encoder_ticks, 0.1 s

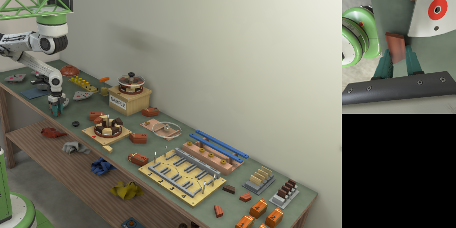R joints -111 80 141 123 -47 -57 50, 431 182 26, 0 0 -100, 98 18 0, 29. Torso joints 605. Base. Camera -528 -1588 1126, 66 58 -48, 70 -71 10
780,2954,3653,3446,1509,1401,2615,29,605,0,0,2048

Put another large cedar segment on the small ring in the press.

780,2979,3623,3533,1498,1341,2564,13,605,0,0,2048
